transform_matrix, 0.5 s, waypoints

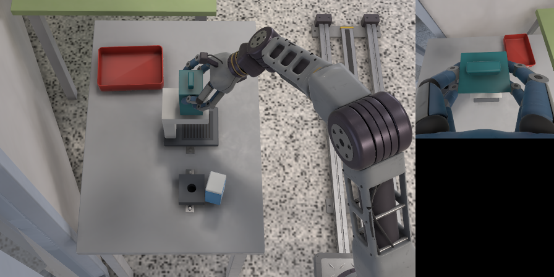R 698 -506 1009, 68 1 -73, 0 -100 -1, 61, tips 18 -39 146, 18 38 146, -18 39 146, -18 -39 146. Base. Camera 672 144 2292, -1 -37 -93, -100 -1 1
matrix: 0.732 0.004 0.681 0.698 -0.003 -1.000 0.008 -0.506 0.681 -0.008 -0.732 1.009; gripper: 0.061; thumb: 0.018 -0.039 0.146; index: 0.018 0.038 0.146; middle: -0.018 0.039 0.146; ring: -0.018 -0.039 0.146
base: 0.000 0.000 0.000

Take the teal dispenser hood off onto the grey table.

matrix: 0.733 0.003 0.680 0.698 -0.004 -1.000 0.009 -0.506 0.680 -0.009 -0.733 1.084; gripper: 0.046; thumb: 0.018 0.002 0.131; index: 0.018 -0.020 0.116; middle: -0.018 -0.020 0.116; ring: -0.018 0.018 0.118
